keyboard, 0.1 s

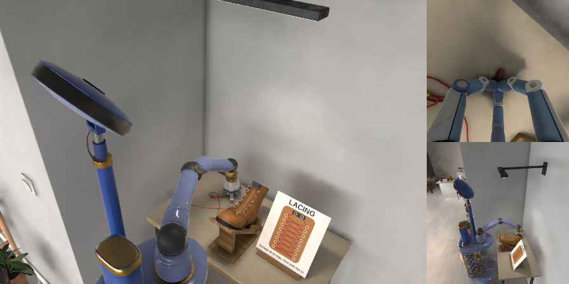R 139 1371 1424, 10 99 12, 80 -1 -60, 0, tips 0 -7 134, 5 4 134, -6 4 135. Base. Camera 2174, 1 57 82, 100 -2 0

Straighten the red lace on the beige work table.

> thumb 0 -6 1 index 5 3 2 middle -6 3 1
